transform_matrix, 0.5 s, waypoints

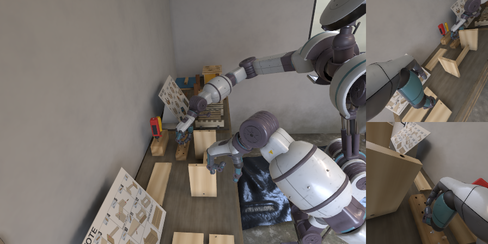R 736 -162 903, 11 11 -99, 71 69 16, 0, tips 24 45 132, 27 69 135, 9 55 81. L 517 353 1136, 0 0 -100, -89 45 0, 41, tips 22 -16 154, 22 -100 155, 9 -54 93. Base. Camera 531 980 1704, 15 -86 -49, -99 -12 -9
right matrix: -0.698 0.708 0.107 0.736 0.716 0.689 0.112 -0.162 0.006 0.155 -0.988 0.903; gripper: 0.000; thumb: 0.024 0.045 0.132; index: 0.027 0.069 0.135; middle: 0.009 0.055 0.081
left matrix: -0.446 -0.895 -0.001 0.517 -0.895 0.446 0.004 0.353 -0.003 0.002 -1.000 1.136; gripper: 0.041; thumb: 0.022 -0.016 0.154; index: 0.022 -0.100 0.155; middle: 0.009 -0.054 0.093
base: 0.000 0.000 0.000

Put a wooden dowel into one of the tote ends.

right matrix: -0.785 0.613 0.089 0.721 0.620 0.774 0.131 -0.102 0.011 0.158 -0.987 1.075; thumb: 0.025 0.048 0.131; index: 0.028 0.067 0.134
left thumb: 0.022 -0.015 0.154
